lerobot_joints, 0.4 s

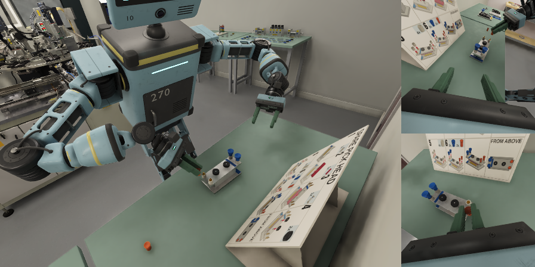R joints 80 60 -78 136 -148 53 51, 457 -148 956, 63 44 -64, 57 -82 0, 14. L joints 89 72 -85 114 -52 33 -62, 465 201 974, 26 -83 -50, -95 -30 0, 64. Torso joints 454. Base. Camera 815 -381 1424, -64 48 -60, 64 76 -9
{"right_j1.pos": 80.1, "right_j2.pos": 60.3, "right_j3.pos": -78.2, "right_j4.pos": 135.8, "right_j5.pos": -148.0, "right_j6.pos": 53.4, "right_j7.pos": 51.4, "right_grip.pos": 13, "left_j1.pos": 89.4, "left_j2.pos": 71.5, "left_j3.pos": -85.3, "left_j4.pos": 114.1, "left_j5.pos": -51.8, "left_j6.pos": 32.6, "left_j7.pos": -61.5, "left_grip.pos": 58, "t1.pos": 454.3, "forward.pos": 0.0, "left.pos": 0.0, "turn_left.pos": 0.0}

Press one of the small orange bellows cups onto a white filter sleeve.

{"right_j1.pos": 80.4, "right_j2.pos": 59.3, "right_j3.pos": -78.1, "right_j4.pos": 134.8, "right_j5.pos": -147.5, "right_j6.pos": 53.6, "right_j7.pos": 51.1, "right_grip.pos": 8, "left_j1.pos": 89.4, "left_j2.pos": 71.5, "left_j3.pos": -85.3, "left_j4.pos": 114.0, "left_j5.pos": -51.7, "left_j6.pos": 32.6, "left_j7.pos": -61.6, "left_grip.pos": 58, "t1.pos": 454.3, "forward.pos": 0.0, "left.pos": 0.0, "turn_left.pos": 0.0}
